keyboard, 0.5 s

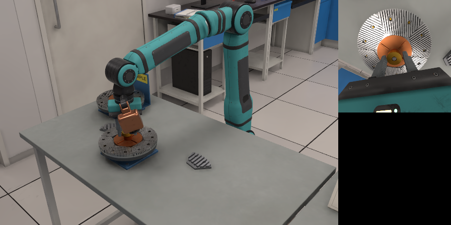R -174 662 1130, -1 100 0, 99 1 13, 44. Camera 753, -2 46 89, 100 4 0

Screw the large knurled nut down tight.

> r1 q60
